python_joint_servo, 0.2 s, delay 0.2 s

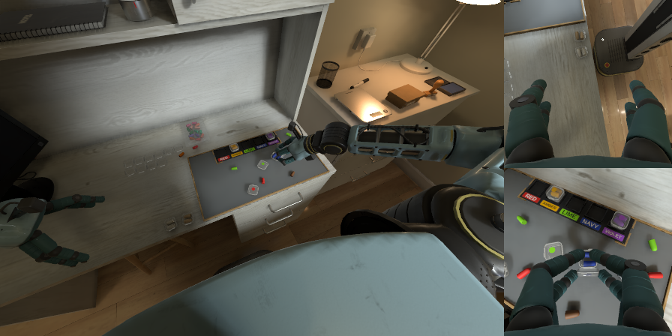R joints 90 91 -118 128 56 -30 114, 444 -282 58, 56 30 -77, 48 -88 0, 5, tips 19 -11 128, 19 9 126, -19 23 131, -19 -23 131. L joints 119 94 -118 123 -68 83 -161, 345 294 164, -7 -42 -91, -99 17 -1, 112, tips 19 66 131, 19 -66 131, -19 -66 131, -19 66 131. Torso joints 626. Base. Head -22 57. Camera 116 -26 563, 50 -20 -84, -37 -93 0
right.servo_j([1.563, 1.585, -2.061, 2.235, 0.969, -0.522, 1.984])
right.gripper.move(0.005)
right.move_thumb(0.019, -0.011, 0.128)
right.move_index(0.019, 0.009, 0.126)
right.move_middle(-0.019, 0.023, 0.131)
right.move_ring(-0.019, -0.023, 0.131)
left.servo_j([2.077, 1.646, -2.060, 2.154, -1.183, 1.451, -2.815])
left.gripper.move(0.112)
left.move_thumb(0.019, 0.066, 0.131)
left.move_index(0.019, -0.066, 0.131)
left.move_middle(-0.019, -0.066, 0.131)
left.move_ring(-0.019, 0.066, 0.131)
torso.move(0.626)
base.move(0.000, 0.000, 0.000)
head.move(-0.383, 0.996)

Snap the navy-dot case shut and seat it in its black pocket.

right.servo_j([1.664, 1.307, -1.996, 2.074, 1.311, -0.944, 1.912])
right.gripper.move(0.024)
right.move_thumb(0.019, -0.020, 0.131)
right.move_index(0.019, 0.020, 0.131)
right.move_middle(-0.019, 0.018, 0.131)
right.move_ring(-0.019, -0.018, 0.131)
left.servo_j([2.091, 1.646, -2.073, 2.153, -1.183, 1.452, -2.815])
